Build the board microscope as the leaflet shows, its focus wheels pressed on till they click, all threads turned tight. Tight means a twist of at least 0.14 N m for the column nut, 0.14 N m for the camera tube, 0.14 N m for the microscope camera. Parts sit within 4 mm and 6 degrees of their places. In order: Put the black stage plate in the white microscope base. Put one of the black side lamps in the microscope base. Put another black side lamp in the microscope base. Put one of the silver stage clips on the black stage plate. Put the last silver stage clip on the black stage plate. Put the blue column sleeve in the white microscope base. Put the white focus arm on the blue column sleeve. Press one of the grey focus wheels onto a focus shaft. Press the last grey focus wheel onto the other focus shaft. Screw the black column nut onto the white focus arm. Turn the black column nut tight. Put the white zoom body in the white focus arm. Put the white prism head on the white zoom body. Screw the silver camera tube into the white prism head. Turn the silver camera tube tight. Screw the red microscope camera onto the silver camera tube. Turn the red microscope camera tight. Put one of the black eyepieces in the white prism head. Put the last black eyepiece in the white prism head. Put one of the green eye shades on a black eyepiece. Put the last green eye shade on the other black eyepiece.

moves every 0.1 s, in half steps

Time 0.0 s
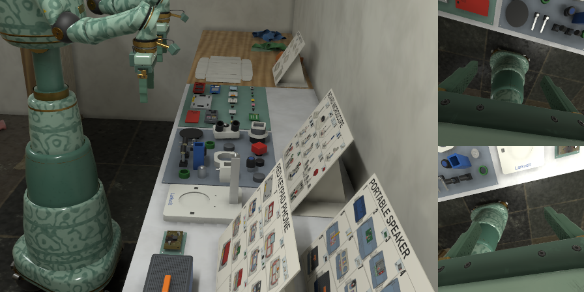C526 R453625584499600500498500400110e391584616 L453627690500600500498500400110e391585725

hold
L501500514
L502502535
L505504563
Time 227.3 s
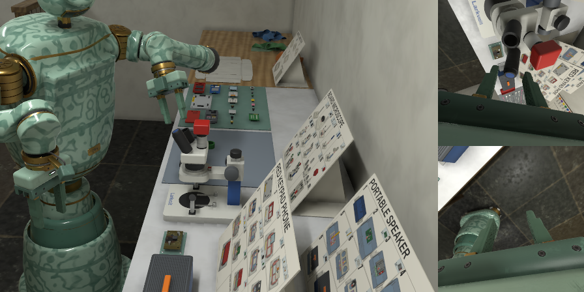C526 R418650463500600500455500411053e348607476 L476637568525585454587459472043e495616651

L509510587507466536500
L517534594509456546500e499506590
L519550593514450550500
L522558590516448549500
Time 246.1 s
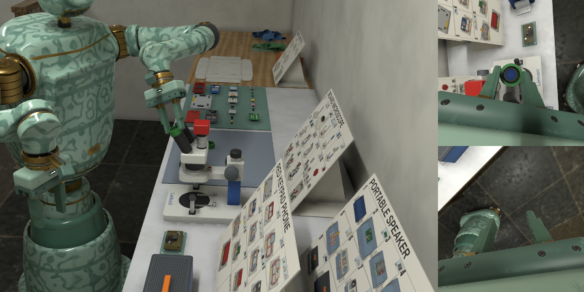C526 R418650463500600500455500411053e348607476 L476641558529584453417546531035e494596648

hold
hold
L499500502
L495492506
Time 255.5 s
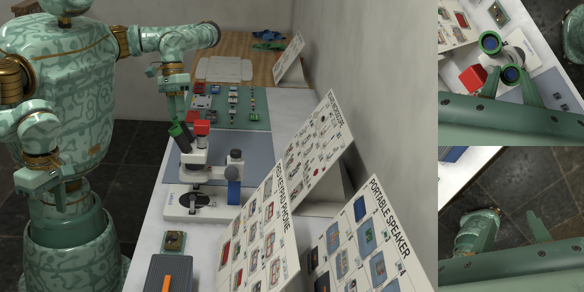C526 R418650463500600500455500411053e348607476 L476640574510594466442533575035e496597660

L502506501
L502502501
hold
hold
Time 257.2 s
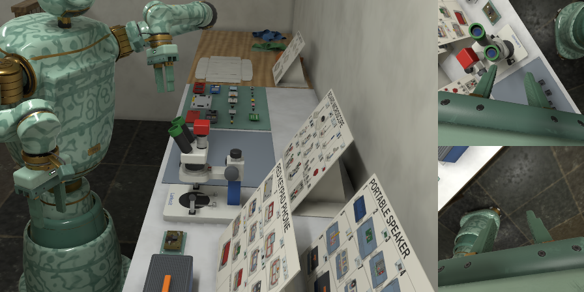C526 R418650463500600500455500411053e348607476 L466624591511593466442534574048e492584673

L481494526
hold
hold
L500498500
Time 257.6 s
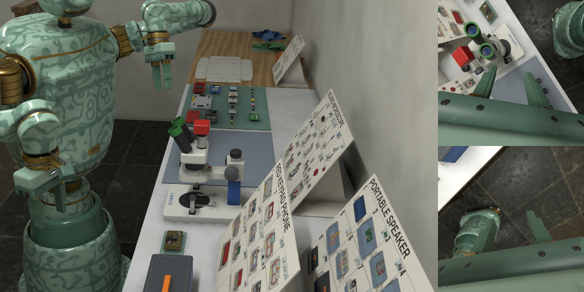C526 R418650463500600500455500411053e348607476 L464624593511594467442533575048e491582675

hold
hold
hold
hold
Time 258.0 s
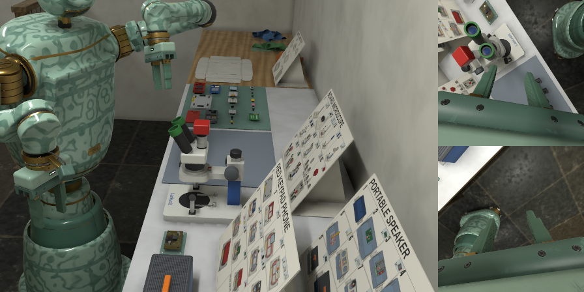C526 R418650463500600500455500411053e348607476 L464623593511594467442533575048e491582675

hold
hold
hold
hold
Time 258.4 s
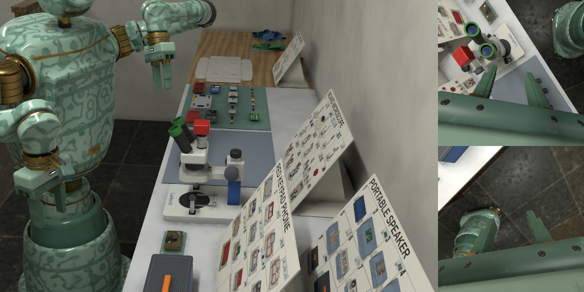C526 R418650463500600500455500411053e348607476 L464623593511594467442533575048e491582675

done
